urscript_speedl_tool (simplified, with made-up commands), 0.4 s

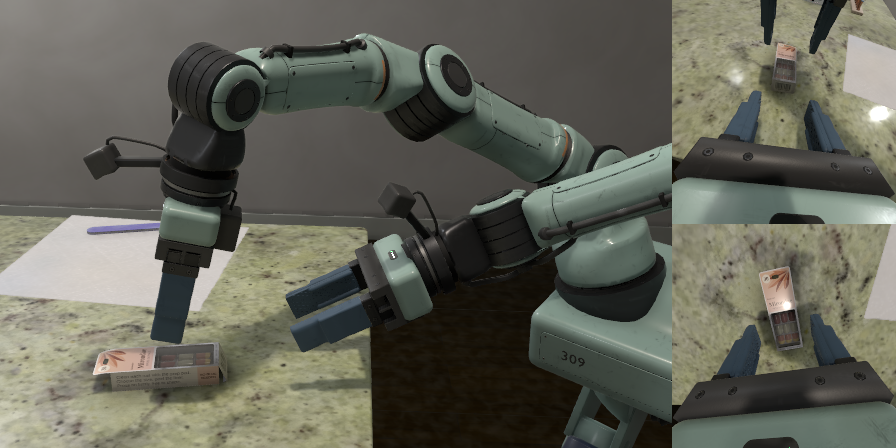R -153 353 613, -24 97 -3, -13 0 99, 63. L -24 370 630, -91 41 -12, -13 0 99, 55. Camera 429, 1 39 92, 100 -2 0

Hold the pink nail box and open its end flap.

right: speedl(in_tool([-0.017, -0.001, 0.050, 0.01, 0.00, -0.03]), a=5)
right: rq_move(108)
left: speedl(in_tool([-0.007, 0.000, 0.040, 0.02, 0.05, -0.02]), a=5)
left: rq_move(114)
